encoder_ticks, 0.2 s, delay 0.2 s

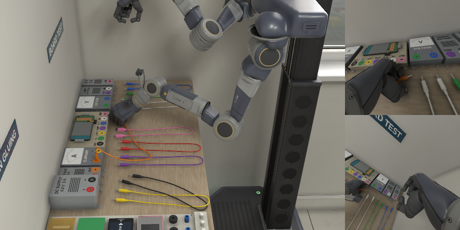R joints -51 88 51 93 -66 -98 -30, 537 -117 340, 0 0 -100, 100 0 0, 6, tips 17 32 106, 18 62 108, 6 43 74, -10 40 66, -21 39 60. L joints 0 23 -28 81 -4 -61 60, 575 22 -4, 14 -40 -90, -94 -34 1, 1, tips 18 -35 106, 19 -58 108, 6 -43 74, -10 -40 66, -21 -39 60. Torso joints 613. Base. Camera 422 1518 999, -3 -83 -55, -100 3 1
1465,3046,2629,3101,1297,929,1702,6,17,32,106,18,62,108,6,43,74,-10,40,66,-21,39,60,2052,2307,1724,2975,2005,1358,2727,1,18,-35,106,19,-58,108,6,-43,74,-10,-40,66,-21,-39,60,613,0,0,2048

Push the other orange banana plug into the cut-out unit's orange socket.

1465,3046,2628,3101,1296,929,1701,6,17,32,106,17,62,108,6,43,75,-10,41,66,-20,39,60,2050,2313,1725,2982,2010,1343,2724,0,19,-47,99,21,-47,101,6,-43,69,-10,-40,62,-21,-39,57,613,0,0,2048
